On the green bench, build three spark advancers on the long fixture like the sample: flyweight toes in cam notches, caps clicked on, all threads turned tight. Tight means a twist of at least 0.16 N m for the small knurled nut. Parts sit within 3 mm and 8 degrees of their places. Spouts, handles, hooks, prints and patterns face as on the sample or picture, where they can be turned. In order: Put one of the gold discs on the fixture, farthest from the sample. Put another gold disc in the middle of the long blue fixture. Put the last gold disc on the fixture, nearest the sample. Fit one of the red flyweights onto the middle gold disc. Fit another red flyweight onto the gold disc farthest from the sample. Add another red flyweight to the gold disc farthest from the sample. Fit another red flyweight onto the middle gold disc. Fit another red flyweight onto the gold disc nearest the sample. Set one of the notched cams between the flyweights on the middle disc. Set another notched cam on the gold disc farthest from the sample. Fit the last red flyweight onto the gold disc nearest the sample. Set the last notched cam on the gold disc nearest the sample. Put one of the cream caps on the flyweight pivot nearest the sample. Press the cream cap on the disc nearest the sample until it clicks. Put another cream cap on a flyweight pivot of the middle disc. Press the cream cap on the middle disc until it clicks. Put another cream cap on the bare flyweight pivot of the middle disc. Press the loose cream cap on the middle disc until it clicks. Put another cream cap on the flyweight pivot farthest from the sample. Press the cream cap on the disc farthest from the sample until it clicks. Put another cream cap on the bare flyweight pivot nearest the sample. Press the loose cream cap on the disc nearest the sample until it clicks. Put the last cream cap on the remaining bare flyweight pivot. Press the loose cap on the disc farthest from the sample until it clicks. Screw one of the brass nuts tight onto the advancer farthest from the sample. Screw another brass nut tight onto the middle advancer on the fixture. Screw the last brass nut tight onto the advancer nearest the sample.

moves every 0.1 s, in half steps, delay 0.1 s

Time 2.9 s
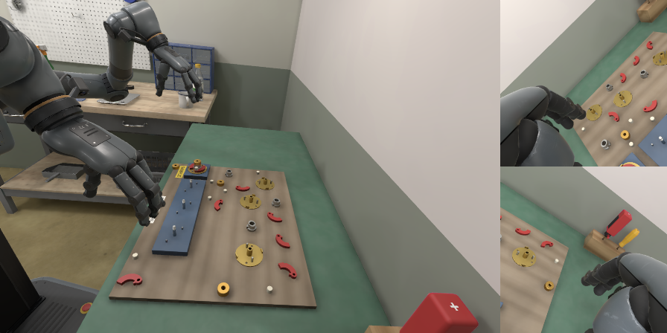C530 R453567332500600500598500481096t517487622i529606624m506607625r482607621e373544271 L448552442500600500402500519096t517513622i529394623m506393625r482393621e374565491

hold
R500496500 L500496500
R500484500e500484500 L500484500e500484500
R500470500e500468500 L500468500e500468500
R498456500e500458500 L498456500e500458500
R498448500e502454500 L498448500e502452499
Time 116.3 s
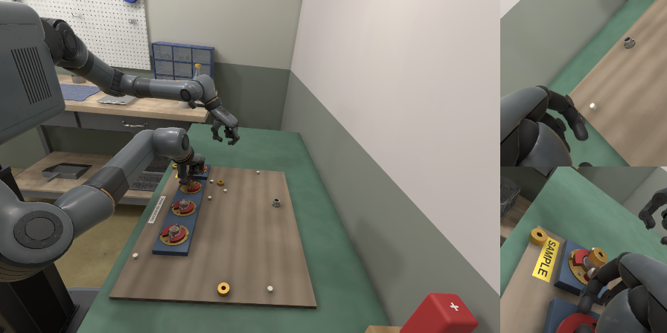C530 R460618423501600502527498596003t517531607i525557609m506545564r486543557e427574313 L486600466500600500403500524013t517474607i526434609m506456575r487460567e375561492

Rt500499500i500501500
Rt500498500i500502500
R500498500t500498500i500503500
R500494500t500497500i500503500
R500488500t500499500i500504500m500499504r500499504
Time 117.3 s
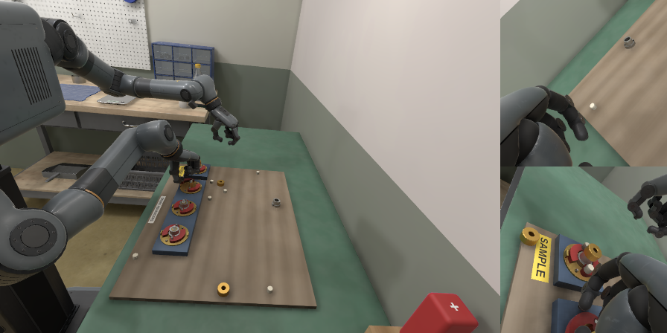C530 R455616421507600496552500586007t517530608i525562609m506544572r487540565e423578314 L486600465500600500403500524013t517474607i526434609m506456575r487460567e375561492

R467512492491548487500r500500501
R488522499m500500501
R500520500r500500501
R507508496
R514500493
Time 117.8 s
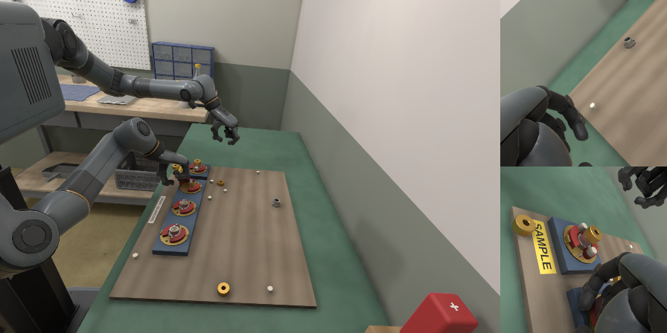C530 R450620419511599488574500567007t517530608i525562609m506544575r487540567e414584319 L486600466500600500403500524013t517474607i526434609m506456575r487460567e375561492

R520496493
R516496496
hold
R500500498
hold
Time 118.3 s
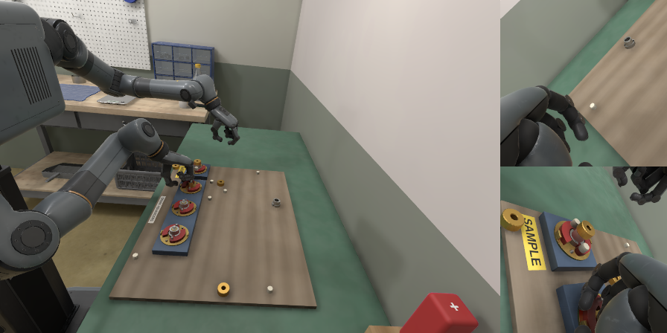C530 R453619418511599488574500568007t517530608i525562609m506544575r487540567e415583318 L486600466500600500403500524013t517474607i526434609m506456575r487460567e375561492

R498498500 L500500498t500502500i500497499
R500492502 L512500486t500506500i501494499
R500482500 L526500471
R504468493 L549498444500502498500i500497500
R512456478501500502500 L569498421
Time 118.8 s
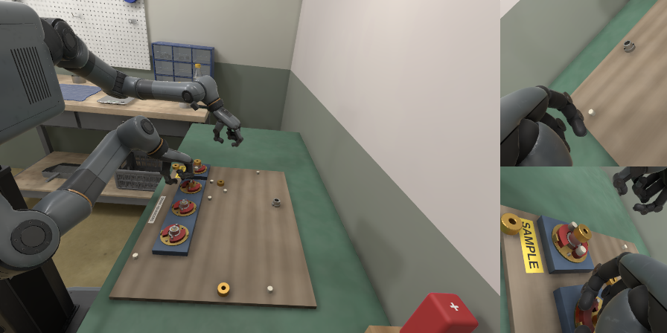C530 R453616418511599488574500568007t517530608i525562609m506544575r487540567e415583319 L490600461500600500403500525021t517479607i526428608m506456575r487460567e379562491

R527440451503500503500 L582498405500502498500
R543432420505500505500 L585500398
R553446398507500506500e503482414 L588504396499502498500
R560470385506500508500 L587514398499504498500
R563488382506500508500 L587540398
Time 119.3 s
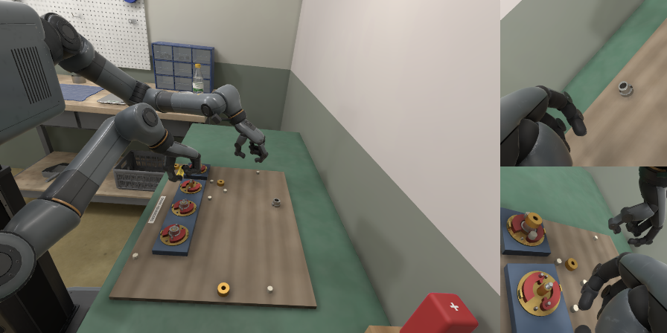C530 R463602398508599493574499568007t517530608i525562609m506544575r487540567e416580305 L512601434501600499404501527021t517480607i526428609m506456575r487460567e404567477

R563498382508500508500 L585564400499502498500
R559500387508500508500 L576562410
R555500396507500506500 L564548425501502496500
R540500423503500503500 L541532453
R524500454501502502500 L520522478
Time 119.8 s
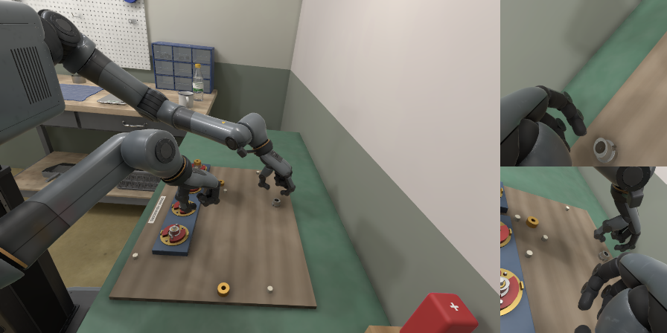C530 R478601368501600500573500568007t517530608i525562609m506544575r487540567e409573282 L532615409502600499404502529021t517480607i526428609m506456575r487460567e424567454

R509498482
R501498496500500500500
R500500500
L500500500
hold
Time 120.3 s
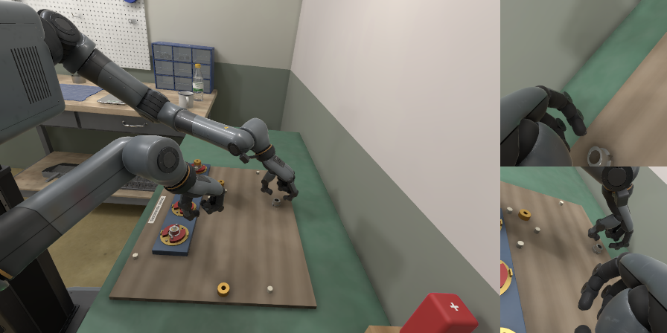C530 R480601364500600501574500568007t517530608i525562609m506544575r487540567e408571278 L534616408502600499404503529022t517480607i526428609m506456575r487460567e426567450

hold
L500510500t500495500i500505500
L500520500
L500522498i500505500
L500520498i500505500
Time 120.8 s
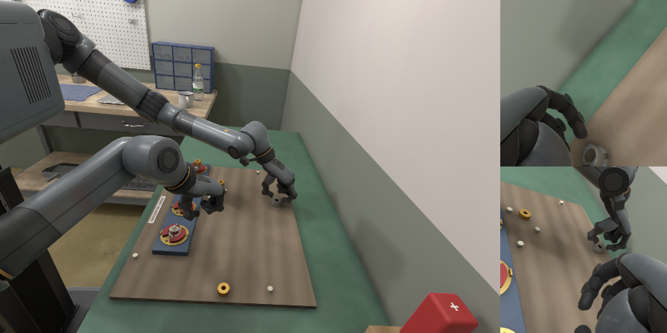C530 R480601364500600500574500568007t517530608i525562609m506544575r487540567e408571278 L534619408503600499404503529015t517476607i526432609m506456575r487460567e426567449

L499514498t500499500i500504500
L498508500t500498500i500505500
Lt500497500i500505500
Li500499500
Li500501499m500500499
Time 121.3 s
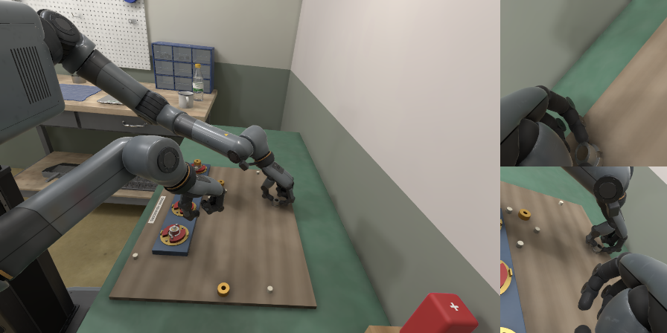C530 R480601364500600500574500568007t517530608i525562609m506544575r487540567e408571278 L534622408503600499404503529010t517474608i525438609m506456575r487460567e426568448

Lt501496499i500504498m500500497r500500497
Lt501495498i500507497
Lm500500497r500500497
Lt501494498i500507497m500500497r500500497
L491492502500498500500m500500497r500500497
